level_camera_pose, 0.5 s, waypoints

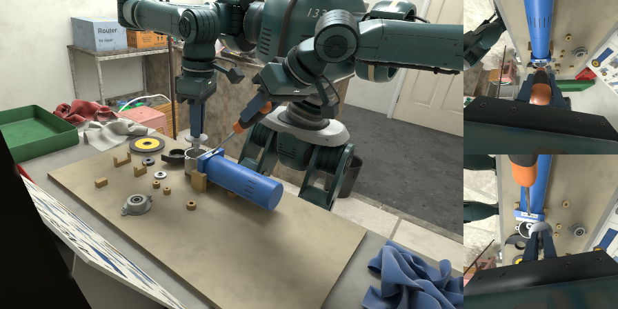R -56 281 631, 0 100 -1, -26 -1 -97, 11. L 59 219 581, -49 78 38, -75 -16 -64, 29. Base. Camera 438, 3 47 88, 100 -7 0
R486570408500600499474499403011 L515555395451578538425484436029 B500500500

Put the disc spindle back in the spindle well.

R486576418500600500495500400000 L515555395452579538424484436000
